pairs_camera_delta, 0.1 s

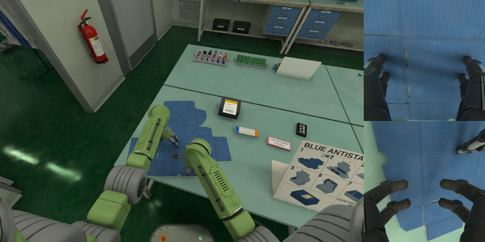R 42 195 782, -6 35 94, 1 -94 35, 48, tips 18 -32 131, 18 32 131, -18 32 131, -18 -32 131. L -98 125 874, 0 62 79, 100 -1 0, 126, tips 19 74 147, 18 -74 146, -18 -74 146, -18 74 147. Base. Head 0 52. Camera 1607, 0 -62 -78

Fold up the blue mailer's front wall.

R: position x=+0 y=+0 z=+0 rotation rx=-0.1 ry=+0.0 rz=+0.0 grip=-1 index index_x=+0 index_y=+0 index_z=+0 middle middle_x=+0 middle_y=+0 middle_z=+0 ring ring_x=+0 ring_y=+1 ring_z=+0 | L: position x=+0 y=+9 z=+7 rotation rx=-0.5 ry=-0.1 rz=+0.2 grip=-9 thumb thumb_x=+1 thumb_y=-3 thumb_z=+1 index index_x=+0 index_y=+6 index_z=+2 middle middle_x=+0 middle_y=+8 middle_z=+3 ring ring_x=+0 ring_y=-5 ring_z=+2 | base forward=+0 left=+0 turn_left=+0.0 | head pan=+0.1 tilt=+0.0
